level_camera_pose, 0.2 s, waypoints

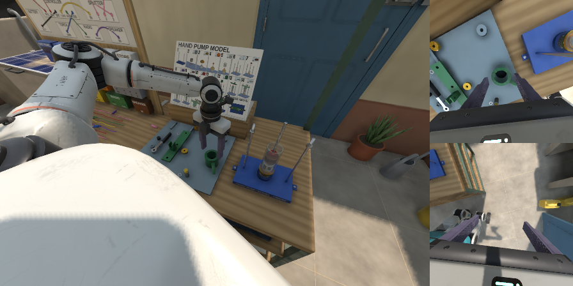R 459 183 -159, 0 100 0, 71 0 -70, 128. L -13 460 409, 0 100 0, 79 0 -62, 74. Base. Head 45 46. Camera 551, 0 71 70, 100 0 0
R615546210500600500571500430128 L497615352500600500579500438074 B500500500 E500500

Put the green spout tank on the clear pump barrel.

L497617352500600500579499439074
